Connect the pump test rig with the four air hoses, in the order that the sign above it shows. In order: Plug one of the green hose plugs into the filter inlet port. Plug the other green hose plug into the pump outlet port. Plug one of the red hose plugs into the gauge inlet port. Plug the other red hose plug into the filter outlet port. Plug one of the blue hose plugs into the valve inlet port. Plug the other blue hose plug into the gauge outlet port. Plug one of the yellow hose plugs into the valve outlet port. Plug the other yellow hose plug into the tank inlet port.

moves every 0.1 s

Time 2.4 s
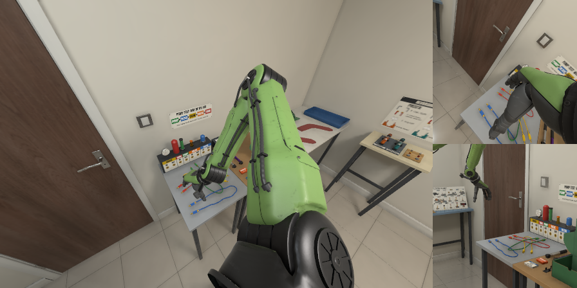C539 R475641341500600500421500562096t515488623i521606624m504606625r487607622e529532347 E449539

hold
B503500503
B509500512
B518500525
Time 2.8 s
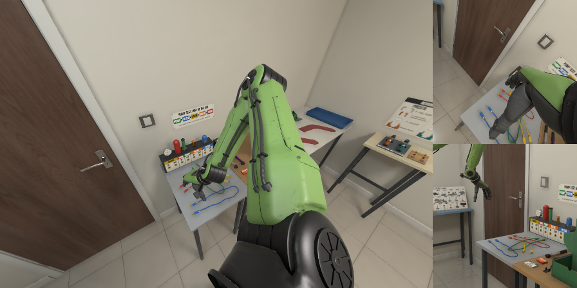C539 R474641341500600500421499562096t515488623i521606624m504606625r487607622e530532347 E449539

R496501501 B528501539
B537502550
B544502558
B549503564
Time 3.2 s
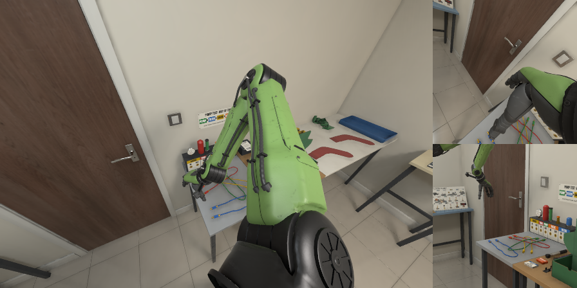C539 R474641341500600500421500562096t515488623i521606624m504606625r487607622e529531347 E449539

B554504572
R499499499 B557504577
B559504577
B559504578
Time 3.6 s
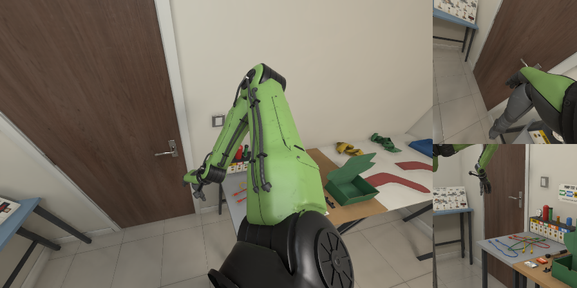C539 R474641341500600500421500562096t515488623i521606624m504606625r487607622e528531347 E449539

R498500499 B557504576
B554504572
B549504566
B544503557
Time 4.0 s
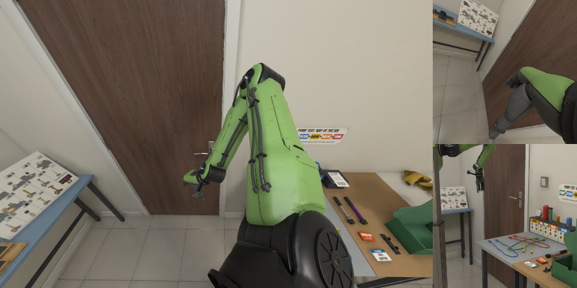C539 R474641341500600500421500562096t515488623i521606624m504606625r487607622e533531344 E449539

B536502546
R503499499 B528502536
B519501526
B510501512
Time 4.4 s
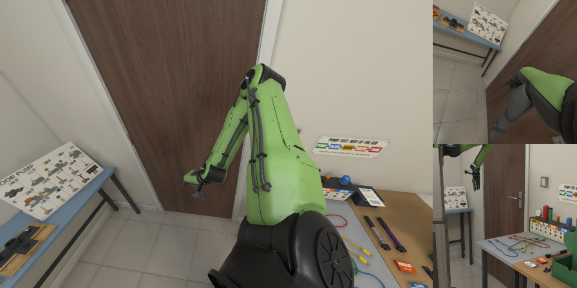C539 R475641341500600500421500562096t515488623i521606624m504606625r487607622e530531346 E449539

B500501507
R503499498 B489501513
R503499498 B478500526
B467500541
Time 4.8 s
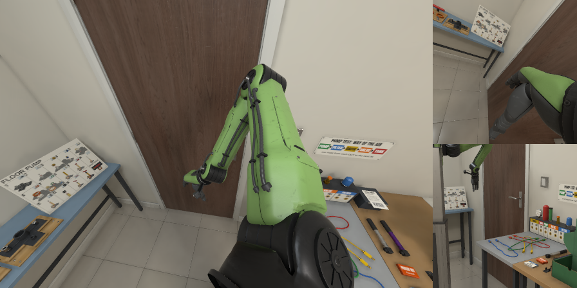C539 R475641341500600500421500562096t515488623i521606624m504606625r487607622e530531347 E449539

R500498498 B457499553
B449498562
R500498498 B442496571
B436495576
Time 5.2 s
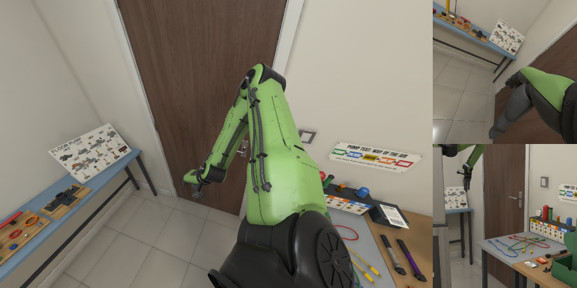C539 R475641341500600500421500562096t515488623i521606624m504606625r487607622e529531347 E449539

B433495578
B432495578
B431494579
B433494576
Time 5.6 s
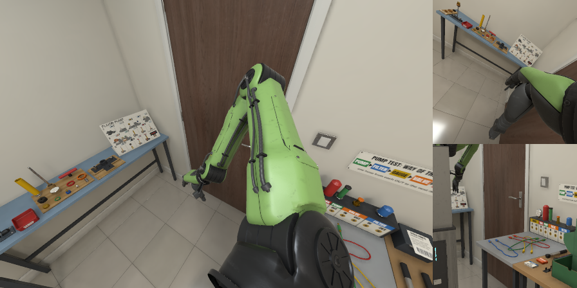C539 R474641341500600500421500562096t515488623i521606624m504606625r487607622e528531347 E449539

B437495570
B443496562
B450496554
R500501502 B459497545
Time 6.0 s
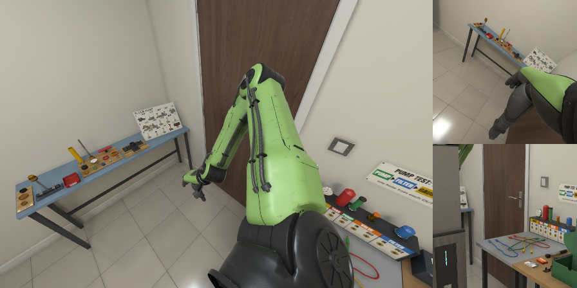C539 R474641341500600500421500562096t515488623i521606624m504606625r487607622e528531348 E449539

B469498532
B479498520
R499501502 B490498509
B498499498
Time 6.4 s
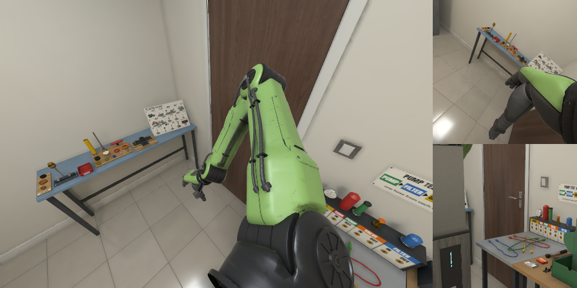C539 R474641341500600500421500562096t515488623i521606624m504606625r487607622e528531348 E449539

R499501501 B501499487
B501499479
R501500500 B500499470
B500499460
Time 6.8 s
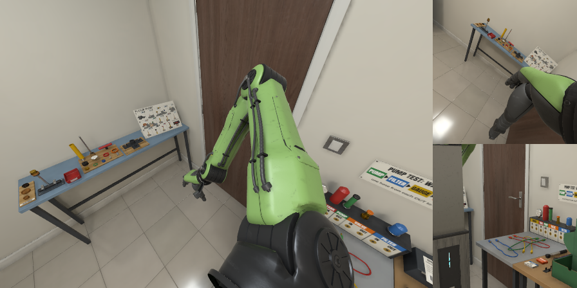C539 R475641341500600500421500562096t515488623i521606624m504606625r487607622e528531347 E449539

R502500499 B500499451
B500499442
B500499436
R500500500 B499498430
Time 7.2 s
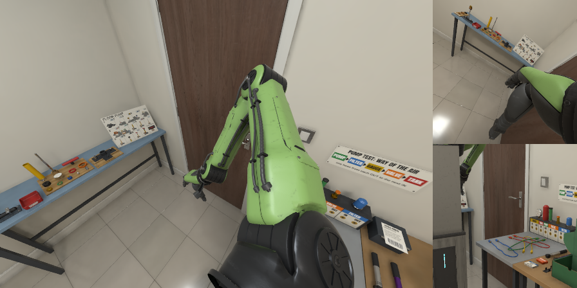C539 R475641341500600500421500562096t515488623i521606624m504606625r487607622e526532347 E449539

B499498425
B500498421
R501499499 B500498418
B499498418
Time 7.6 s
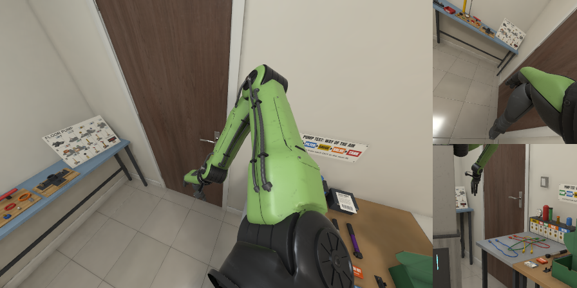C539 R475641341500600500421500562096t515488623i521606624m504606625r487607622e530532347 E449539

R500500500 B499498418
B499498418
B499498422
B499498426
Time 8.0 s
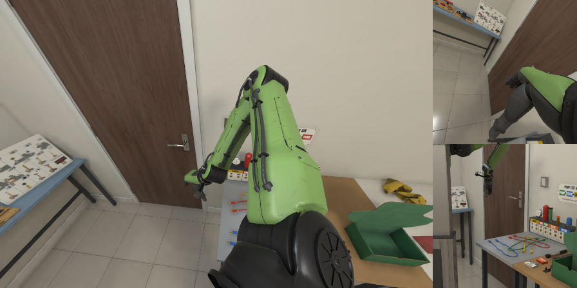C539 R475641341500600500421500562096t515488623i521606624m504606625r487607622e527532347 E449539

B499498429
B499498435
B499498442
B500498450
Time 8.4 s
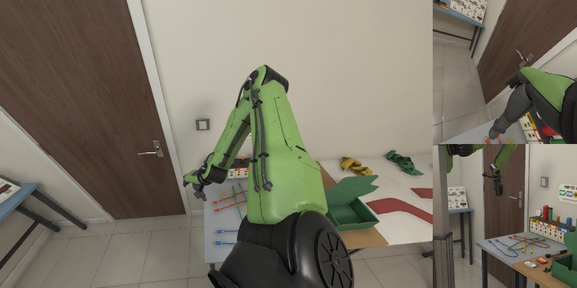C539 R475641341500600500421500562096t515488623i521606624m504606625r487607622e528532347 E449539

R499500500 B500498459
R498500500 B499498469
B499498478
B499498486
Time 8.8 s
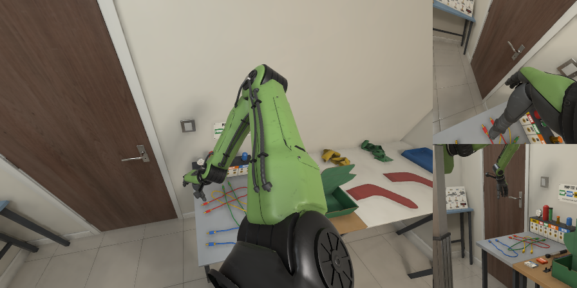C539 R475641341500600500421500562096t515488623i521606624m504606625r487607622e529532347 E449539

R499499499
hold
hold
hold
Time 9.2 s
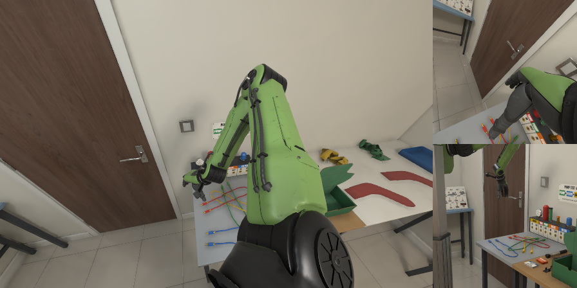C539 R475641341500600500421500562096t515488623i521606624m504606625r487607622e530532347 E449539

hold
hold
B500500500 E499500
E485501
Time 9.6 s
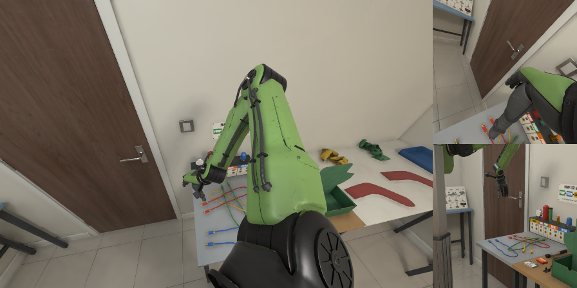C539 R474641341500600500421500562096t515488623i521606624m504606625r487607622e529532347 E449539

E460502
E437503
E431504
E448503
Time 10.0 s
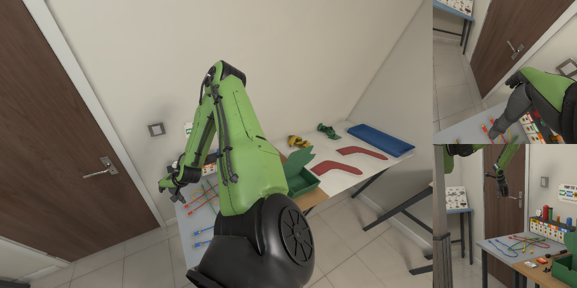C540 R449641332500600500409500541096t515488623i521606624m504606625r487607622e500531350 E435540

hold
hold
hold
hold
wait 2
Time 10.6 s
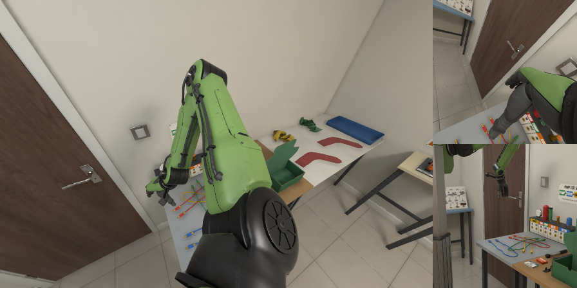C540 R442641328500600500406500535096t515488623i521606624m504606625r487607622e492531350 E431540

hold
Ri499500500m500496500
Ri497500500m500476497r500484501
Ri496500500m501450480r500456492
Ri495500500m502446456r502439465
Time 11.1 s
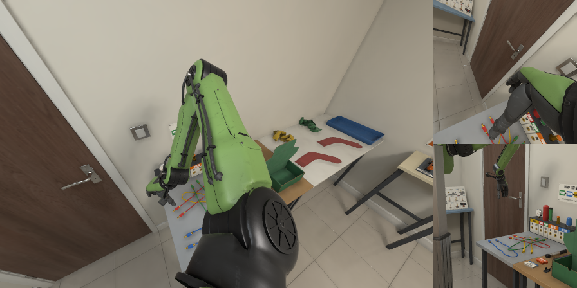C540 R442641328500600500406500535088t515488623i518605624m504577620r487585622e492531350 E431540

Rm502468457r503454448
Rm501489475
hold
Rm500499495r500500494
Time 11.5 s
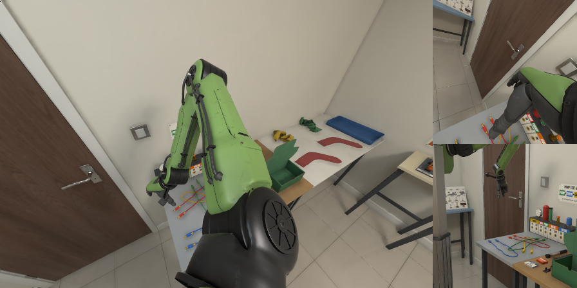C540 R442641328500600500406500535072t515488623i515605624m506544578r490539571e492531350 E431540

Rr500501496
Rr500501497
hold
hold
R500502500
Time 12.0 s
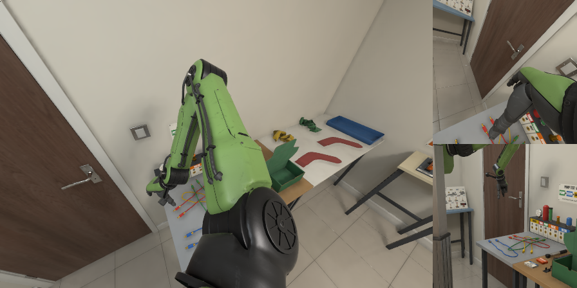C540 R442641328500600500406500535072t515488623i515605624m506544574r490540566e492531350 E431540

R500506500e500506500
R500511499e501512500
R500516499e501517500
R499519500e499519500
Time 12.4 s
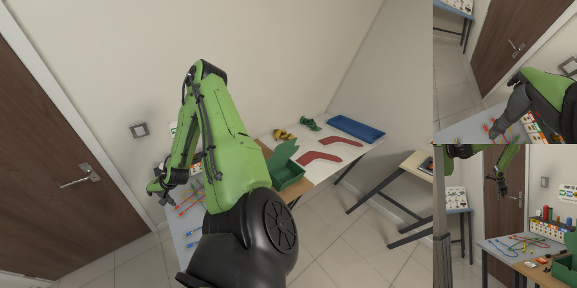C540 R442641328500600500406500535072t515488623i515605624m506544574r490540566e492531350 E431540

R499523500e497521499
R499526499e494522498
R500528499e493522498
R500527500e495523499
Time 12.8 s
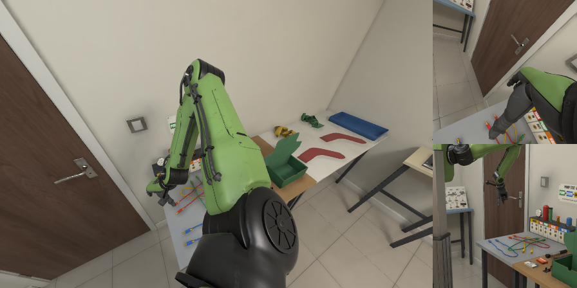C540 R442642328501600500406501535072t515488623i515605624m506544574r490540566e491531350 E431540

R500526500e497523499
R500524499e499522500
R500523499e501522500
R499523499e501523500
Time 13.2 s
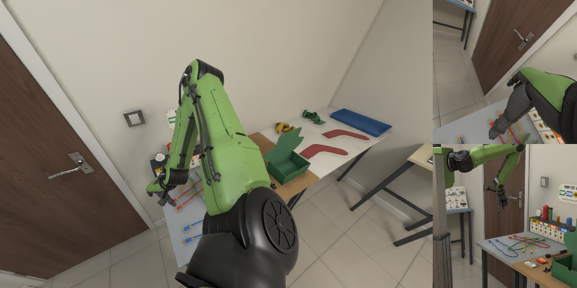C540 R442642328501600500406501535072t515488623i515605624m506544574r490540566e490531350 E431540

R499525499e498522499
R500526499e498523499
R500525500e499523500
R499524500e500523500
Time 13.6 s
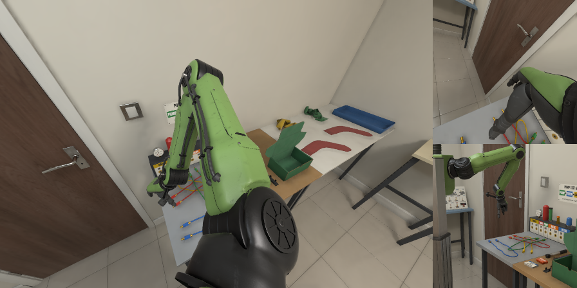C540 R442642328502600500407502535072t515488623i515605624m506544574r490540566e490531350 E431540

R499524499e499522500
R500524499e500523500
R500524499e501523500
R500523499e501523500
